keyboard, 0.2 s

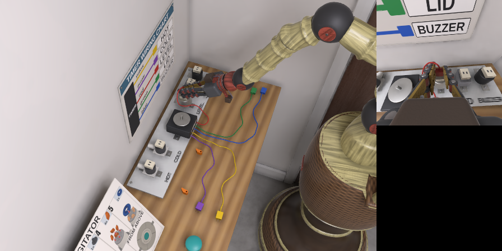R -10 1284 1067, -76 58 30, 38 2 92, 21. Camera 1385, 0 82 57, 100 0 0

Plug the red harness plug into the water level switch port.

> a1 f4 x20
